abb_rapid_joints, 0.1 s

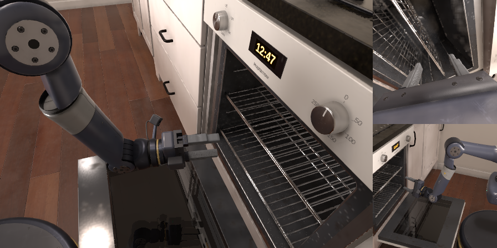R joints -20 90 71 -146 78 -89, 691 102 247, 97 -23 6, -11 -18 98, 66. Torso joints 317. Camera 508 -235 695, 23 68 -70, 95 -32 0
MoveAbsJ [-20.3,90.3,71.3,-145.5,78.4,-88.8], vmax, fine, tool0;
g_MoveTo 66.2;
Set_torso [316.8];

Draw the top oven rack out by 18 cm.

MoveAbsJ [-15.9,92.6,65.9,-152.8,73.2,-95.7], vmax, fine, tool0;
